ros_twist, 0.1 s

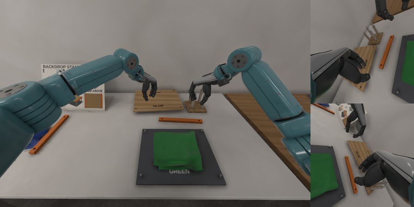R 617 -186 217, -1 0 -100, 81 58 -1, 28, tips 15 25 124, 21 69 125, 4 69 125. L 678 30 197, 1 0 -100, -81 59 -1, 28, tips 15 -25 124, 21 -69 125, 4 -68 125. Base. Head 0 36. Camera 184 3 506, 81 0 -58, 0 -100 0

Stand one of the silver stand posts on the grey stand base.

right_twist: {linear: {x: 0.000, y: 0.001, z: 0.003}, angular: {x: 0.00, y: 0.00, z: 0.00}}
right_gripper: {position: 0.028}
right_thumb: {thumb_x: 0.000, thumb_y: 0.000, thumb_z: 0.000}
right_index: {index_x: 0.000, index_y: 0.000, index_z: 0.000}
right_middle: {middle_x: 0.000, middle_y: 0.000, middle_z: 0.000}
left_twist: {linear: {x: 0.000, y: 0.000, z: 0.000}, angular: {x: 0.00, y: 0.00, z: 0.00}}
left_gripper: {position: 0.028}
left_thumb: {thumb_x: 0.000, thumb_y: 0.000, thumb_z: 0.000}
left_index: {index_x: 0.000, index_y: 0.000, index_z: 0.000}
left_middle: {middle_x: 0.000, middle_y: 0.000, middle_z: 0.000}
cmd_vel: {linear: {x: 0.077, y: -0.171}, angular: {z: -0.02}}
head: {pan: 0.00, tilt: 0.00}
